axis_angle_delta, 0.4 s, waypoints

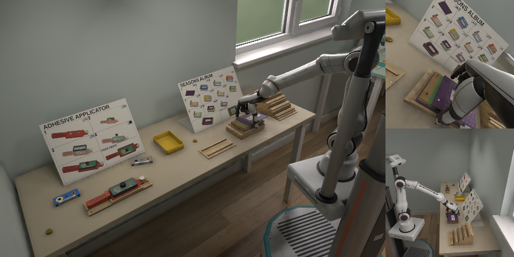R 526 237 61, 2 1 -100, 95 30 2, 86, tips 21 -7 176, 22 139 178, 9 62 106, -14 57 94, -30 55 85. Base. Camera -716 944 924, 80 -25 -54, -32 -95 -4

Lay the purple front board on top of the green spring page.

position: 0.8 0.2 0.0; gripper: 8.6; thumb: 0.0 0.1 0.1; middle: 0.0 0.0 -0.1; little: 0.0 0.0 0.0
base: 0.0 0.0 0.0
